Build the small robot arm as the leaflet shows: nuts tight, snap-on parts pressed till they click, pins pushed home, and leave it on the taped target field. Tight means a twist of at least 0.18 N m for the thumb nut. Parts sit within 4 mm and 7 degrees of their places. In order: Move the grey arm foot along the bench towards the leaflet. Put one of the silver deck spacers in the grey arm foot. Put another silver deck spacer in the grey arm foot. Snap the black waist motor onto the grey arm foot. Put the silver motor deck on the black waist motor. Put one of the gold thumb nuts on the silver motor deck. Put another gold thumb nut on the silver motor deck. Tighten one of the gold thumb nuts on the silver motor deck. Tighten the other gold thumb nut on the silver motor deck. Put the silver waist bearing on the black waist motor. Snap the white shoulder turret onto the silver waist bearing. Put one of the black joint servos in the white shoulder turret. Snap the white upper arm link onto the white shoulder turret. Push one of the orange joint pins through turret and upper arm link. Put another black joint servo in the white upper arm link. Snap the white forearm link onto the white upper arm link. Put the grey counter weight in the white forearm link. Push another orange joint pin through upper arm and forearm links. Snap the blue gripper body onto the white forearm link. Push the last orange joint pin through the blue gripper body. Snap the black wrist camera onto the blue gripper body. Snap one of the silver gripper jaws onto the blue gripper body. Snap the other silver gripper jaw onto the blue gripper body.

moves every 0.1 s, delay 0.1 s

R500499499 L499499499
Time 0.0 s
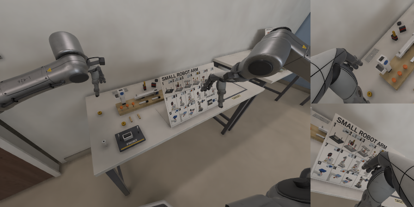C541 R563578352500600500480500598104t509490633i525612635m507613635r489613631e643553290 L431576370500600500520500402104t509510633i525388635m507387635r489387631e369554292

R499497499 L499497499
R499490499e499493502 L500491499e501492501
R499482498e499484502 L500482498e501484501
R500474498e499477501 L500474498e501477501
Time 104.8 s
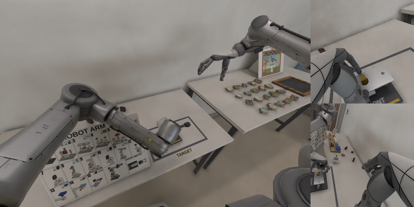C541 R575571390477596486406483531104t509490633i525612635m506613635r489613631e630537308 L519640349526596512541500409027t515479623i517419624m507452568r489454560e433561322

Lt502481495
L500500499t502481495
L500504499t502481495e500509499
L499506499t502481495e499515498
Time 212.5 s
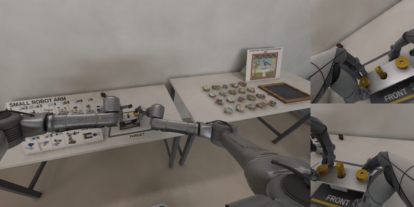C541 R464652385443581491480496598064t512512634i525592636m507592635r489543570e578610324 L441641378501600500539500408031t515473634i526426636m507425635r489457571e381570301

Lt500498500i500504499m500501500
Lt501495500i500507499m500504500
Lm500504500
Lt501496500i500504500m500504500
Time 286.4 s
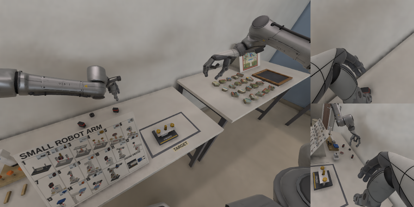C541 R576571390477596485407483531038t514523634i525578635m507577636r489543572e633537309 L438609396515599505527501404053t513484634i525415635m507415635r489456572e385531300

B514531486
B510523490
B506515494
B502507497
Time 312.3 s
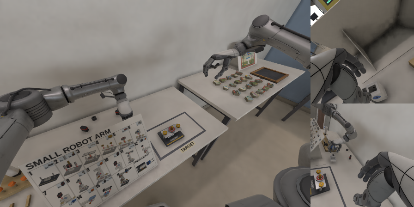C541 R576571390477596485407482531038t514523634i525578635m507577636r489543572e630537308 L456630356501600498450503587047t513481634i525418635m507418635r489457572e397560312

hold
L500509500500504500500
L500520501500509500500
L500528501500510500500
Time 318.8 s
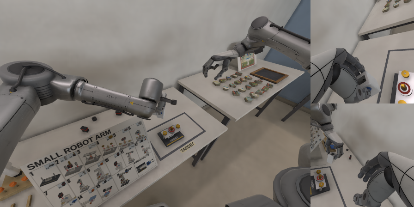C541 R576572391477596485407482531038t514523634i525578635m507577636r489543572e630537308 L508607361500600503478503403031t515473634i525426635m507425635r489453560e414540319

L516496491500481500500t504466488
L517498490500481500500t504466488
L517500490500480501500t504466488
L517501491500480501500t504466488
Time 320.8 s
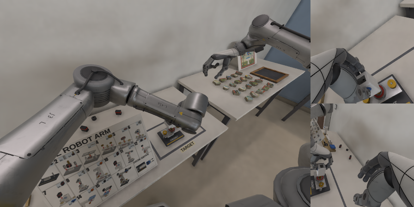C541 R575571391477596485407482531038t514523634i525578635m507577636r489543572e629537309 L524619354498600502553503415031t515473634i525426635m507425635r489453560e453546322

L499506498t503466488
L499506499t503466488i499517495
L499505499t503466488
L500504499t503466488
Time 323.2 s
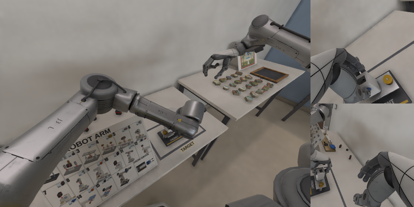C541 R575571391477596485407482531038t514523634i525578635m507577636r489543572e629537309 L524628354498600502554502416031t515473634i526426635m507425635r489453560e454552322

L500495499t504465487
Lt504465487
Lt504465487
Lt503473492i498512497m499513496
Lt501491498i499504499m500505499
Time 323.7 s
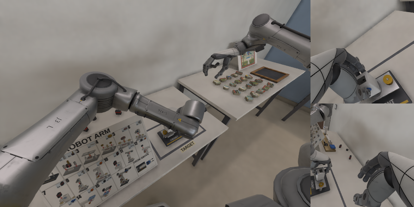C541 R575570390477596485407482531038t514523634i525578635m507577636r489543572e629537308 L524627353498600502554503416032t515473634i526426635m507425635r489453560e454551322

Lt500501500i500499500m501500500
Lm500499500
Li500499500
L499498498t500500499m500499500
Lt500502499i500497499m500498499
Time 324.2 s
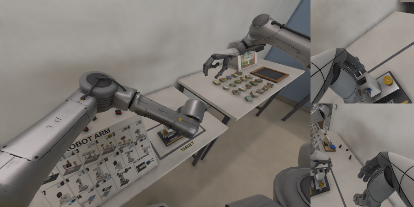C541 R575570390477596485407482531038t514523634i525578635m507577636r489543572e629537309 L524626354498600502554503416036t514476634i526424635m507423636r489453560e454551322

Lt499507500i500493500m500493499r500501503
Lt499506500i500493500r500503506
Lt499503500i500496500m500497500r500503507
L499497499i500500501r500502507
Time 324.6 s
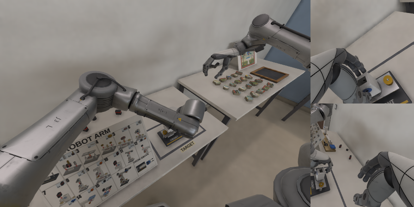C541 R575570391477596485407482531038t514523634i525578635m507577636r489543572e629537309 L524626354498600502554503416048t513482634i526417635m507417635r489455564e454550322

L499487499500499500500t500499500i500501500r500501505
L497475500500498500500t500501500i500499500m500499500
L484470506500494500500i500499500
L469473513501490500500r500500501
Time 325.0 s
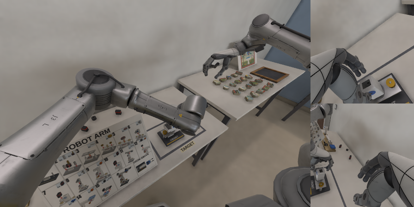C541 R575570391477596485407482531038t514523634i525578635m507577636r489543572e629537309 L523620354498600502556503417048t513482634i526417635m507417635r489457571e453548322

L456482520500488500500e471489502
L449491524500486500500e467492501
L447497525500485500500
L447500524500485500500
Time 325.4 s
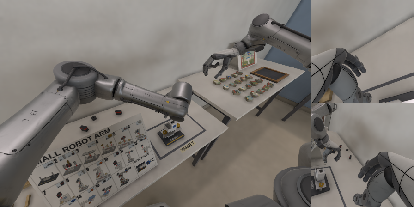C541 R575570391477596485407482531038t514523634i525578635m507577636r489543572e629537309 L505614363499600502570503429050t513482634i526416636m507416635r489457571e441543323

L446501524500484500500
L446502525500484501500
L446502525500484501500e479504498
L446502525500483500500e479503497
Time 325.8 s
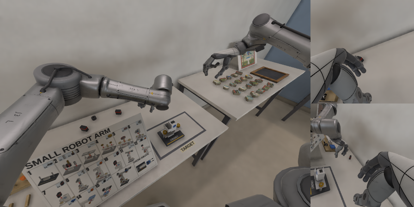C541 R576570391477596486407482531038t514523634i525578635m507577636r489543572e629537309 L484614373498600501584502446050t513482634i526416636m507416635r489457571e428544322

L446501524501483500500e481504497
L447502524501484500500e484505497
L446501525500484501500e487505497
L446502525500484501500e492505498
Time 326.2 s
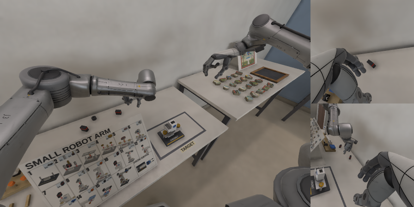C541 R576570390477596486407482531038t514523634i525578635m507577636r489543572e630537308 L462616384498600501594502467050t513482634i526416636m507416635r489457571e419545321

L447503524501485500500
L448506524501485500500
L450512523501486500500
L456519520501487501500
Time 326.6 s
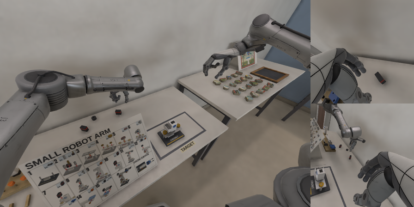C541 R576570390477596486407482531038t514523634i525578635m507577636r489543572e630537308 L440618395499600500599501489050t513482634i526416636m507416635r489457571e415548320

L469526514501490501500
L483530507501493501500
L493527502501496501500
L499521499
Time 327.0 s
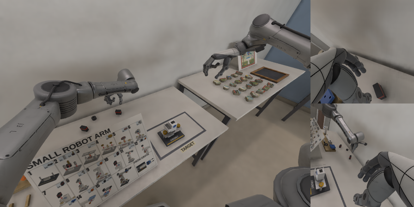C541 R576570390477596485407482531038t514523634i525578635m507577636r489543572e630537308 L429629400498600499600502502050t513482634i526416636m507416635r489457571e419557320

L500512498501500500500
L500504498
hold
hold
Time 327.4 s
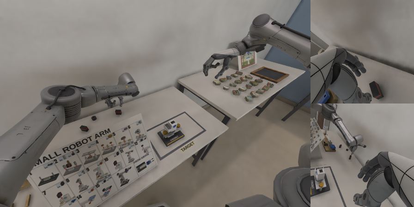C541 R576570390477596485407482531038t514523634i525578635m507577636r489543572e630537308 L429634400498600500600502503050t513482634i526416636m507416635r489457571e421561320

hold
Le506498501
Le509491503
Le512484504
Le514483504
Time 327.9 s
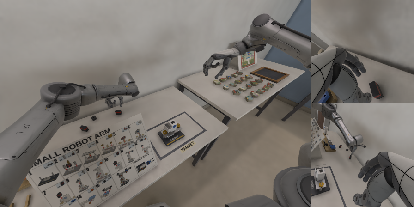C541 R576570390477596485407482531038t514523634i525578635m507577636r489543572e630537308 L429634400498600500600502503050t513482634i526416636m507416635r489457571e422559321

L500498498e517482504
Le516486503
hold
hold
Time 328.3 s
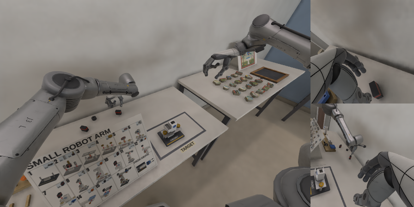C541 R576571390477596485407482531038t514523634i525578635m507577636r489543572e630537308 L429634400498600500600502503050t513482634i526416636m507416635r489457571e426551322

hold
L498510498500503500500
L498521498500505500500
L498529498500505500500
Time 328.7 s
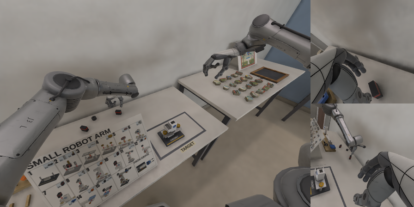C541 R576570390477596485407482531038t514523634i525578635m507577636r489543572e630537308 L429637400498600500600502500050t513482634i526416636m507416635r489457571e426551322

L499528499501504500500
L499523498501503500500
L499517498t500499501i500502500m500501501
L499508498t501495501i500505500m500504501
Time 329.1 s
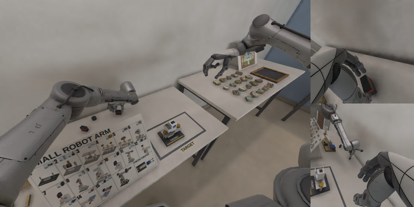C541 R576571390477596485407482531038t514523634i525578635m507577636r489543572e630537308 L428648400498600500600502495050t513482634i526416636m507416635r489457571e427559321

L499503498500501500500i500505500m500505500
Lt501495500i500506500m500506500e506502501
L499499498500500500500t501495500i500506500m500506500
Lt501495500i500506500m500505500
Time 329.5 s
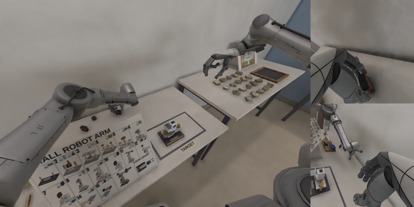C541 R576570390477596485407482531038t514523634i525578635m507577636r489543572e630537308 L428649400498600500600502494039t514477634i526423636m507422636r489457571e427560322

Lt500500499i499500500m500503500
Lt501493499i499503499m500503499r500500499
L499498498t501486497i499506498m499505498r500500497
L500494498t502482496i499509498m499507497
